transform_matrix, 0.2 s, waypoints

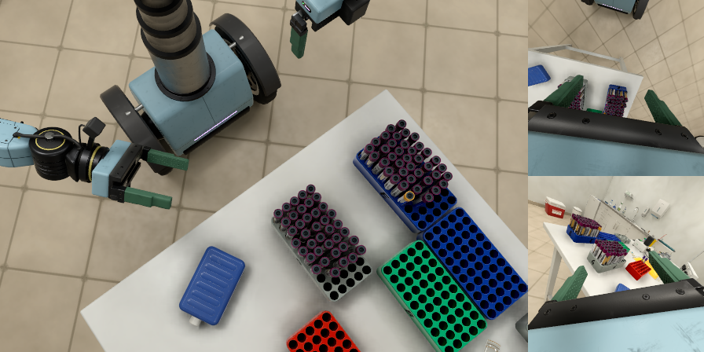R 463 -231 181, 75 65 -8, 52 -51 68, 110. L 447 100 318, 0 0 -100, 0 100 0, 110. Camera 707 -227 975, -19 15 -97, 60 80 1
right matrix: -0.404 0.517 0.754 0.463 0.558 -0.514 0.651 -0.231 0.724 0.685 -0.081 0.181; gripper: 0.110
left matrix: -1.000 -0.001 -0.001 0.447 -0.001 1.000 0.000 0.100 0.001 0.000 -1.000 0.318; gripper: 0.110

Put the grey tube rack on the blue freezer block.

right matrix: -0.254 0.490 0.834 0.475 0.421 -0.720 0.552 -0.202 0.871 0.491 -0.023 0.163
